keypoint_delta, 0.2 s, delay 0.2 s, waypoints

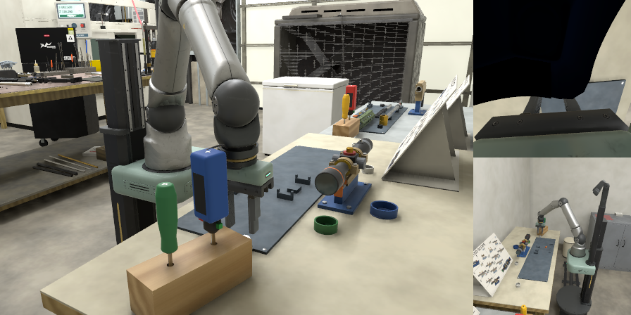R 5 320 628, 3 100 6, -86 0 52, 39. Base. Camera 378, 0 30 96, 100 2 0

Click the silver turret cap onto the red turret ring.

R504539508499500498502500502 B500500500
